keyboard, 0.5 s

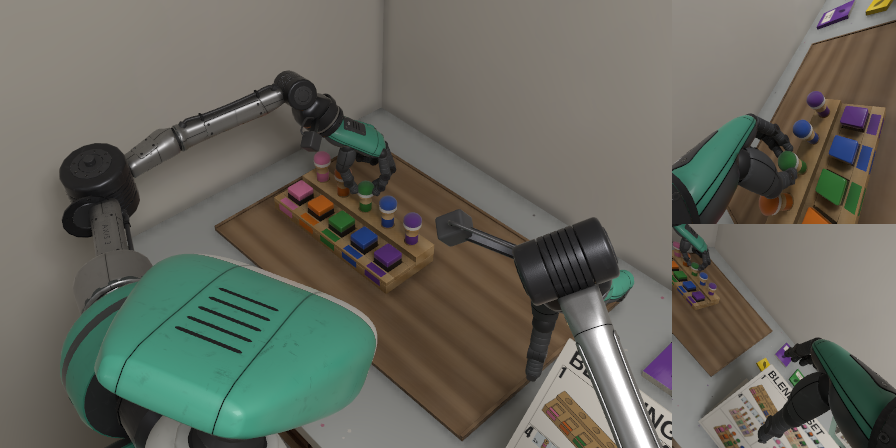R 209 649 540, 1 100 0, 52 0 85, 96, tips 15 -12 123, 21 106 124, 4 106 125, -13 107 122, -28 104 102. L 31 910 1074, 3 100 0, -100 3 -7, 21, tips 15 -29 124, 24 -64 125, 5 -65 124, -10 -43 56, -22 -42 51. Base. Camera 1009, -1 68 73, 100 2 0

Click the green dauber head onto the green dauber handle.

L> r20 x12 thumb -3 27 11 index 2 -15 5 middle 1 -15 5 ring 0 2 10 little 1 3 8
